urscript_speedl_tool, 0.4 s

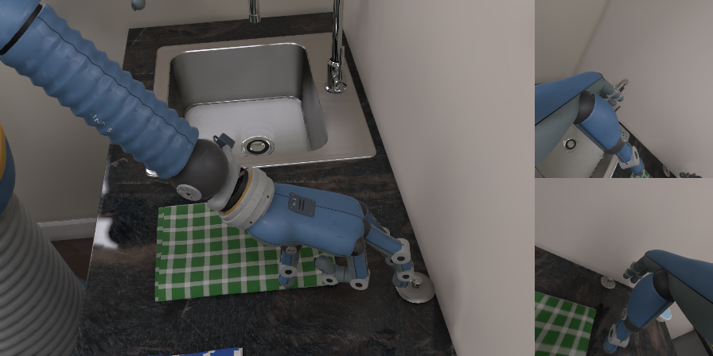R 84 785 602, 22 98 -3, 97 -22 -11, 154, tips 26 -18 196, 41 167 199, 11 168 200, -19 64 107. L -209 521 1115, 68 39 -62, -67 -2 -74, 154, tips 26 17 196, 37 -167 199, 7 -168 200, -22 -169 194. Camera 1789, -3 69 73, 100 5 0

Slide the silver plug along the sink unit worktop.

speedl(in_tool([0.085, 0.080, 0.069, 0.39, 0.00, 0.00]), a=5) # right
rq_move(0) # right
set_thumb([0.000, 0.000, 0.000]) # right
set_index([0.000, 0.000, 0.000]) # right
set_middle([0.000, 0.000, 0.000]) # right
set_ring([0.000, 0.000, 0.000]) # right
speedl(in_tool([0.000, -0.001, 0.001, 0.00, 0.00, 0.00]), a=5) # left
rq_move(0) # left
set_thumb([0.000, 0.000, 0.000]) # left
set_index([0.000, 0.000, 0.000]) # left
set_middle([0.000, 0.000, 0.000]) # left
set_ring([0.000, 0.000, 0.000]) # left
